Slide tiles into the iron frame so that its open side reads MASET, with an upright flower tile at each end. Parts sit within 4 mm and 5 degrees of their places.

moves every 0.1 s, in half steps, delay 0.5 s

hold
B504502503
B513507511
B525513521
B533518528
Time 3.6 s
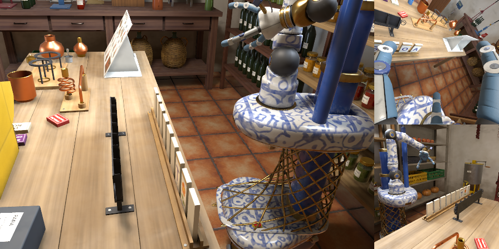C528 R538551494423540550545478587142t500418647i571541647m429541647e594499539

B536519530
B532517527
B523512519
B511506509
hold
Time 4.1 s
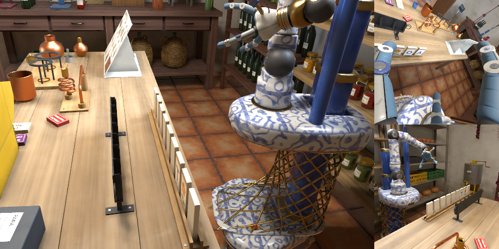C528 R531551485421540546540478589142t500418647i571541647m429541647e585499533

hold
hold
hold
hold
hold
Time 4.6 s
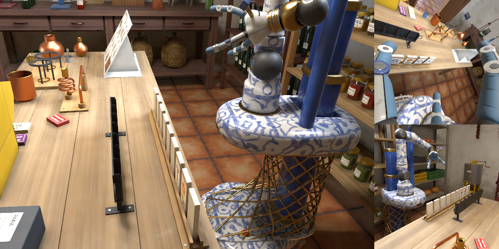C528 R524551474418540541535478591142t500418647i571541647m429541647e575499526

B506503505
B517508514
B528513523
B534515528
B534516528
B527513523
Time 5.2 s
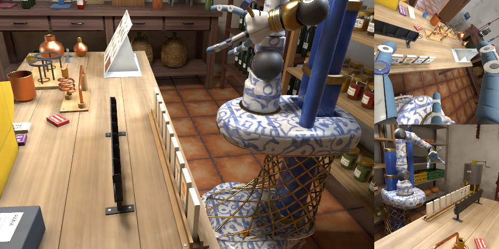C528 R524551475418540541535478591142t500418647i571541647m429541647e575499526

B516508514
hold
hold
hold
hold
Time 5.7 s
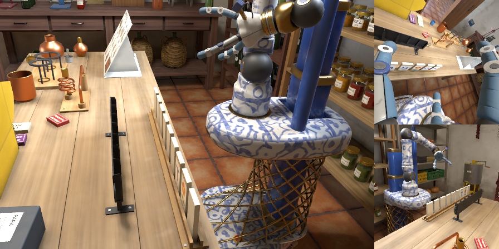C528 R514551460415540533527478594142t500418647i571541647m429541647e559499515

hold
hold
R498500492500496500500t500505500i496498500m504498500
R494500483500494500500t500510500i491495500m509495500
R492500469502488502500t500511500i490494500m510494500
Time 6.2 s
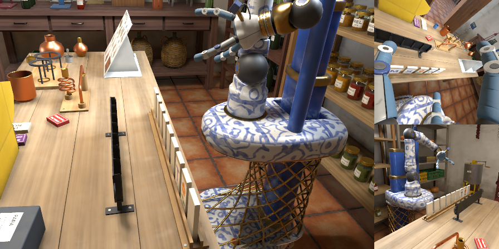C528 R513551457414540532525478594142t500418647i571541647m429541647e558499514

R489500455502482502500t500509500i491495500m509495500
R486498442504478501500t500507500i491495500m509495500
R483498430504472501500t500505500i491495500m509495500
R484498411507466503500t500505500i491495500m509495500
R485496399509460506500t500506500i491495500m509495500
R487496386512454508500t500508500i491494500m509495500
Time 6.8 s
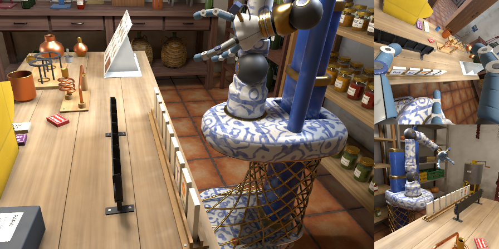C528 R512551452412539527519477596125t500429647i561535647m439535647e559499512

R491494379512450508500t500508500i491494500m509494500
R497494376514448509500t500508500i490494500m510494500
R503494375517446513500t500508500i490494500m510494500
R509494378519446514500t500508500i489494500m511494500
R516496380520446516500t500509500i489494500m511494500
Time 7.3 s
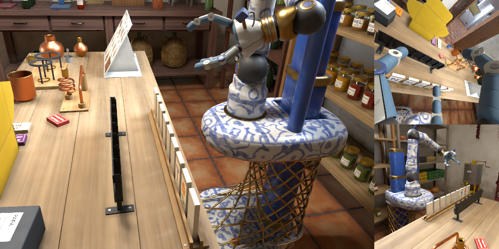C528 R507551428407536502491471595097t500439647i547528647m453528647e559499502

R523498387520446518500t500512499i489494499m511494499
R527500392522446518500t500512499i495497499m505497499
R531502395523446520500t500512500i496498500m504498500
R536504400523448522500t500508500i499500500m501500500e504510471
R540508408523448524500t500505499i490494497m510494497
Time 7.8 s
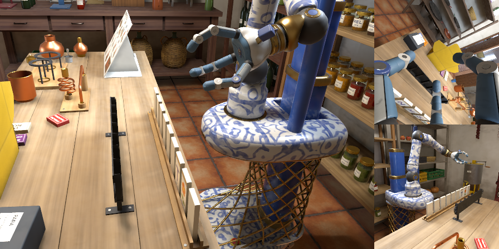C528 R508549394411530465454453576065t500452647i532518647m468519647e559501491

R545510413524448526500t500502500i499499500m501499500
R545516421524448526500t500503499i497498499m503498499
R547520429524448526500t500512497i488493495m512493495
R549522439524448528500t500500501i502501500m498501500
R548526445525450530500t500499501i506504502m494503502
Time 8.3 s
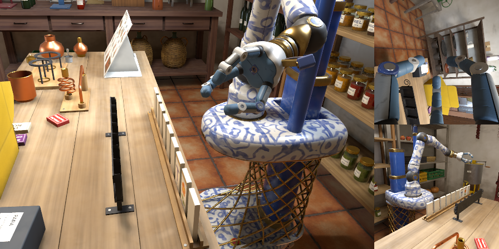C528 R515550367428527436438433541043t500468647i525514647m475514647e559503484

R547528453523450530500t500496502
R545532460523450530500
R543536469525450530500
R540538475525452530500
R538540486523452532500
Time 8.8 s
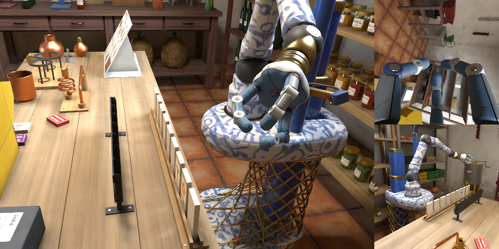C528 R529556345460532414450414491027t500475646i517510644m483510644e558507474

R531542493523452532500
R525546501523452530500
R522548506525452530500
R515548513525454530500
R510548520523454530500
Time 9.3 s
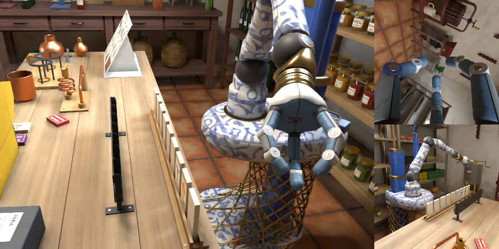C528 R542566335490545411488411456038t500473647i523514646m477513646e558511467

R501548526523454530500
R494548532524454528500
R489546537526454527500
R480546541526456527500e494518479
R473544546526456527500
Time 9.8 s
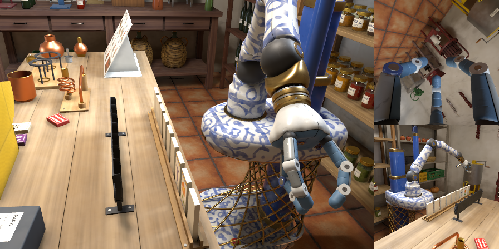C528 R549580338512564424535426443038t500473647i523514646m477513646e554515462

R469540549528456525500
R462536553528458525500
R455534556530460524500
R451528557529462523500
R447524558529464521500
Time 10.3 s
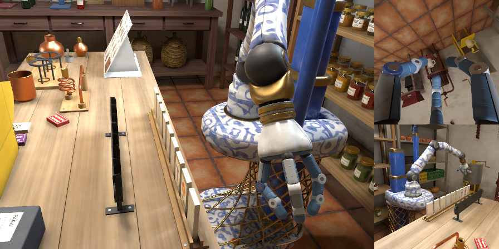C528 R546593348521583449574452453038t500473647i523514646m477513646e551519457

R446518556528466519500
R448514554528468517500
R447510552528472515500
R449506549527476513500
R454504546525480511500e499514486
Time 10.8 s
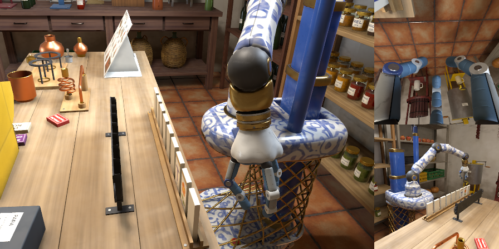C528 R534602364516597480595479478038t500473647i523514646m477513646e547523453

R458504542522482510500
R461500539520482510500
R461500537520486508500
R468500531518488507500
R471500527515490505500
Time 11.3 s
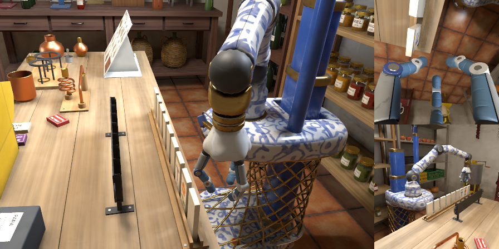C528 R520605380506600508600494502038t500473647i523514646m477513646e545527450

R477500525515492505500
R478500521513492503500
R483502516509494502500
R486502513507496503500
R492504510507498503500
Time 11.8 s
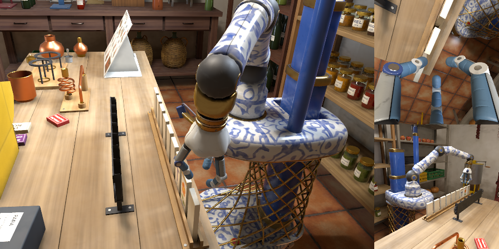C528 R510605390497597525599499515038t500473647i523514646m477513646e543529448

R495504505504498501500
hold
hold
R500500500
hold
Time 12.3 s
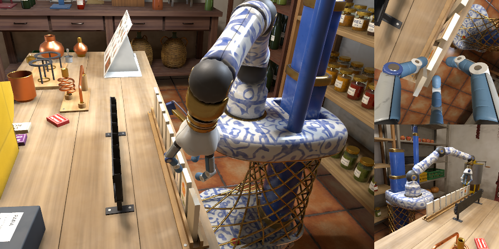C528 R505606395493594534598500521038t500473647i523514646m477513646e542531447

R500504502t500503500i498499500m502499500
R503518505t500509500i493496500m507496500
R506534507500502500500t500513500i490494500m510494500
R503542505t500513500i490494500m510494500
R500542502t500506500m505498500
R500530500t500499500i495497500m500499500
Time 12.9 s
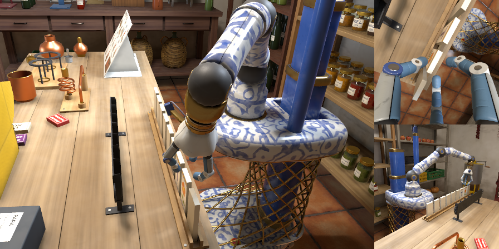C528 R505606396492593535598500522037t500474647i523514646m477513646e542531447

R500518500t500508496i495495496m505495497
R498508500t500515493i489491493m512491493
Rt500519490i485488489m517488489
Rm514488490
R500498500t500517491i489487491m510488492
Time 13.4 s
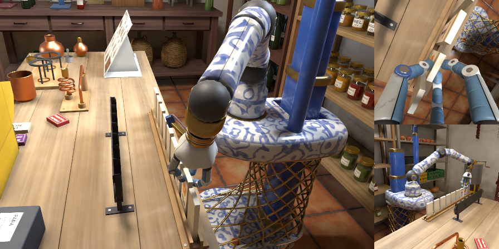C528 R505616397493593535598500521015t500484648i512509647m487509647e542533446

R500482500i491487492m508488493
R500464500i491486492m508487493
R496446499500502500500
R487438499502508500500i494486493m505487494
R475440497500530500500i489490492m511490492
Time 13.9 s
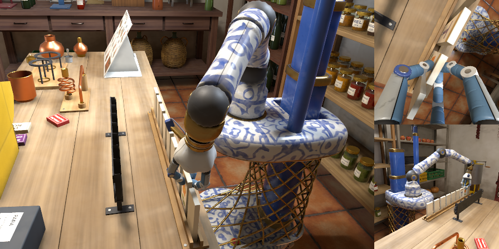C528 R505617397493593535598500521008t500486647i508508645m493508644e542533446

R466450495500554500500
R467464497500566500500
R469474498500570500500
R472478502500572500500
R472480502500572500500
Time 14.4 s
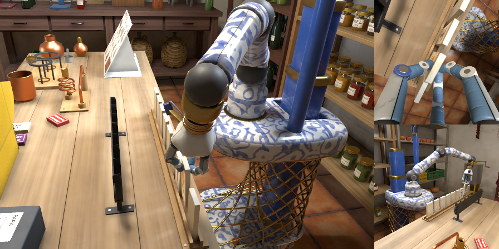C528 R502603396496593536599500511006t500485647i506507644m494507644e539532447

R472478502500572500500
R470478504500570500500
R471480506500570500500
R473478506498570500500
R473476506498572500500e483482518
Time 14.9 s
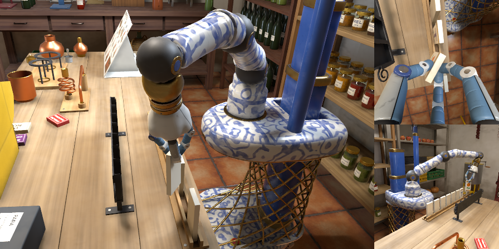C528 R495596395518593531586501448007t500485647i506508644m494508644e527542445

R472476504500570498500e490482522
R472478504500570498500e491474524
R473478506500572500500
R475478505500572500500
R475478505500570500500
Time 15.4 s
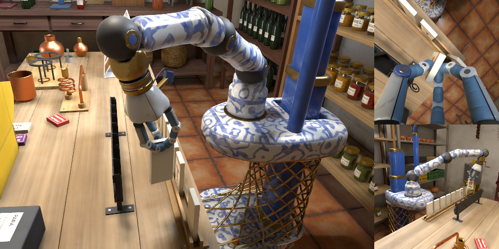C528 R487590396533593514536502407007t500485647i506508644m494508644e519542449

R473476506500570500500
R475476505500570500500
R475476505500570500500
R475476505500570500500
R475476505500570500500
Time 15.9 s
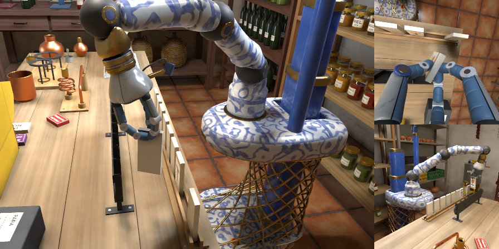C528 R480584396535593492470503405007t500485647i506508644m494508644e519533456

R473476506498570498500e530474514
R464472505498562498500e518484508
R458472505500552500500
R464486503500530500500
R478502503500510500500
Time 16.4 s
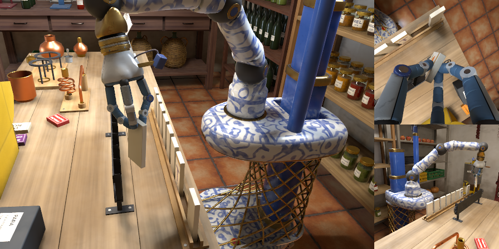C528 R473578397523593473418504443007t500485647i506508644m494508644e524524462

hold
hold
hold
hold
R500510502500500498500
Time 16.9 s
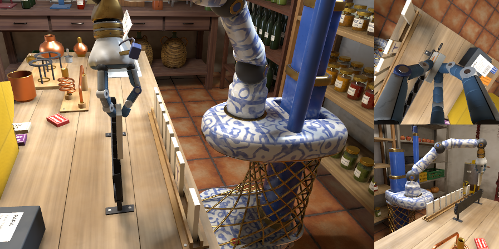C528 R464574398513593466403505478007t500485647i506508644m494508644e525523463

R500520502499498494500
R500526502
R500530500
R496526499
R489524498
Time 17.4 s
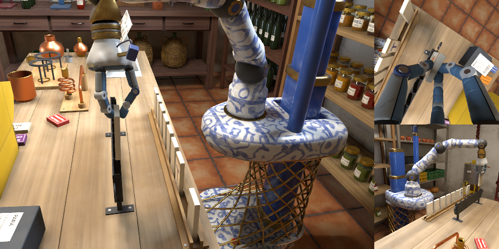C528 R464575398513593466403505477007t500485647i506508644m494508644e524523463

R485520497
R483520497
R487524499
R496532499
R504544501
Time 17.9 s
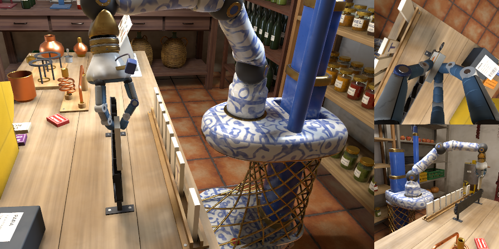C528 R463583398515593466403507477007t500485647i506508644m494508644e523524462

R506554501
R504550501
R500544502
R500532502
R500520502
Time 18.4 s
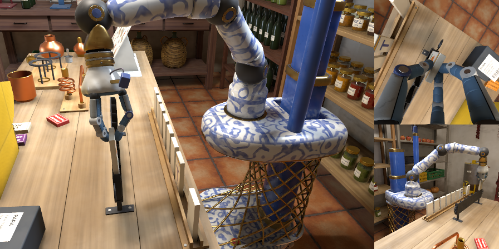C528 R461592398515593466403507477007t500485647i506508644m494508644e521527461

R500508500e500506492
R500504500
hold
hold
R500502500t500509496i495495496m505495496
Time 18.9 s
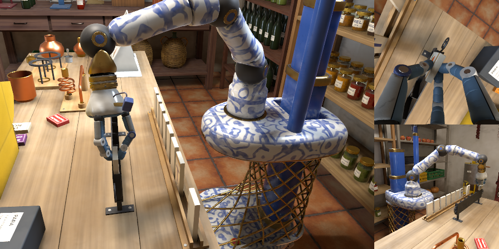C528 R461602398515593466403507477006t500485647i506508644m494508644e521528460

Rt500499500i499500500m501500500
Ri501500500m499500500
R500500500t500499500i501501500m499501500
R500496500t500499500i502501500m498501500
R500490500t500498500i502501500m498501500
R502474500t500492499i509503501m490503501
R504458499t500490499i513504502m487504502
R517446492t500493499i512503502m488503502
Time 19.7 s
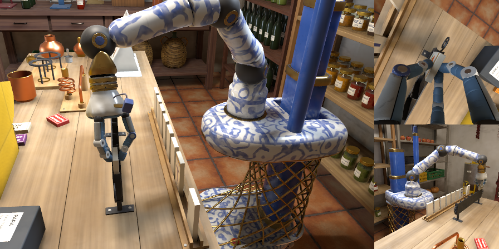C528 R461602398515593466403507477010t500483648i507509644m493509644e522528459

R536448484m492502501
R564470474500500502500m496501501
R585498466i502501500
R596520462501502504500
R596530462499502506500m499500500e567478496
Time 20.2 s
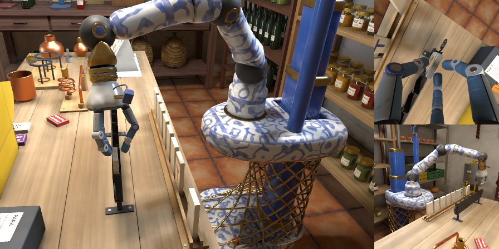C528 R463594397515593466403507477032t500473647i519513646m481513646e523526460

R594536462e562484495
R594540462501502504500
R586542464501502504500
R575546470
R551546479
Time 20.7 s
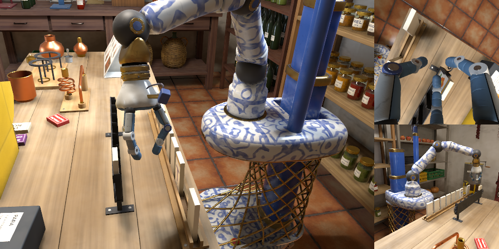C528 R484594388511593466403504478037t500473646i523514646m477514647e538519461

R525538491
R508520498
R502506500
hold
hold
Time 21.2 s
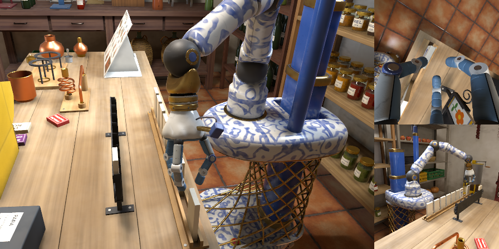C528 R505606379509594466402501479038t500473646i523514646m477514647e549518458

R496512503500500502500t500502500i498499500m502499500
R495526505t500508500i494496500m507496500
R496532503t500512500i490494500m510494500
R498530502t500512500i490494500m510494500
R500520502t500503500i497498500m503498500
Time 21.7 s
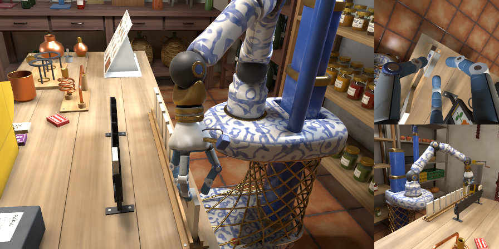C528 R506609379509594466402502479038t500473646i523514646m477514647e549519458

R502510502t500504498i495496497m506496497
R502506500t500510494i489492492m511492492
Rt500515492i484490490m515490490
Ri487490492m512490492
R500496500t500515493i491490494m509489494
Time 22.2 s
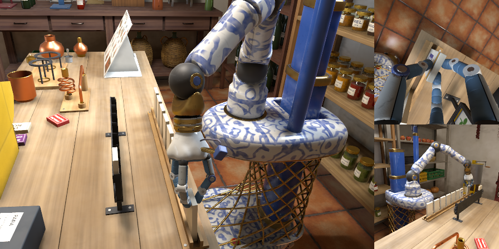C528 R505616379508594467402501479017t500484647i514509647m486509647e548520456

R500482502t500514493i494489495m507489494
R500464500
R494444499
R484434499i495489495m507488494e505490513
R468432503e496494509
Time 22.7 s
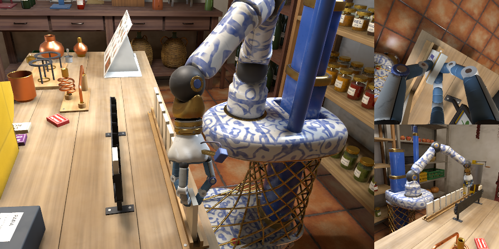C528 R506617379508594467402501479008t500485646i507508643m493507644e548520456

R453438510t500515492i496488495m506488494e483496508
R440448537500500498500e475490519
R438456564t500516492m504488495
R439460582500500498500t500515492i489492492m511492492
R441466590
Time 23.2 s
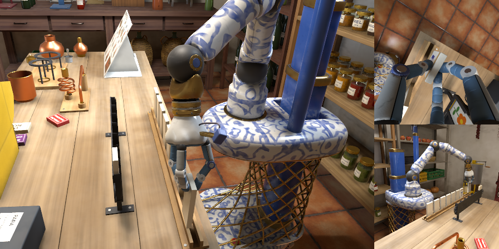C528 R502603379508594466402501479008t500484646i507507643m493506644e548518459

R443470591502500498500
R445470591
R445470591502498498500
R445470591i491491493m510490493
R445470591502500498500e482494522
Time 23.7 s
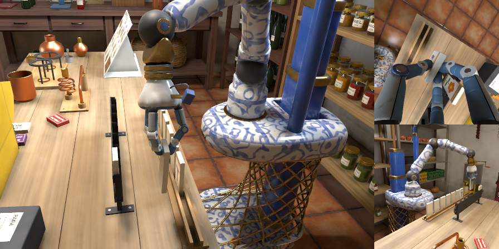C528 R486591396509593466402502479007t500484646i506507643m494507643e542513468

R446470593502500498500
R445470591
R443470591504498497500
R445470591
R447472591
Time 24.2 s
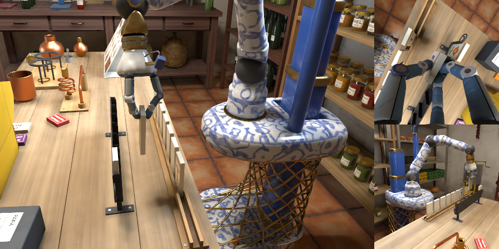C528 R472583421511593466403504478007t500484646i506507643m494507643e537509478

R450476586i492490493m509490492
R456486573
R469500549502500498500
R483510528i491492493m510491493
R494510511
